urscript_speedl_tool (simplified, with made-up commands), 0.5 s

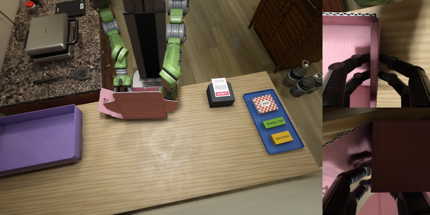R -239 850 442, 0 66 -75, 100 0 0, 0, tips 18 -5 146, 18 7 146, -18 6 145, -18 -6 146. L -9 858 443, -8 100 0, 100 8 1, 10, tips 18 12 142, 18 -14 144, -18 -15 143, -18 12 142. Base. Camera 897, -4 90 43, 100 4 0

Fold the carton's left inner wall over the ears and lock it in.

right: speedl(in_tool([0.000, 0.000, 0.000, 0.00, 0.00, 0.00]), a=5)
right: rq_move(255)
right: set_thumb([0.000, 0.000, 0.000])
right: set_index([0.000, 0.000, 0.000])
right: set_middle([0.000, 0.000, 0.000])
right: set_ring([0.000, 0.000, 0.000])
left: speedl(in_tool([0.000, 0.013, -0.114, -0.21, 0.00, 0.00]), a=5)
left: rq_move(169)
left: set_thumb([0.000, 0.028, 0.007])
left: set_index([0.000, -0.021, 0.004])
left: set_middle([0.000, -0.021, 0.005])
left: set_ring([0.000, 0.028, 0.007])
set_base([0.000, 0.000, 0.000])
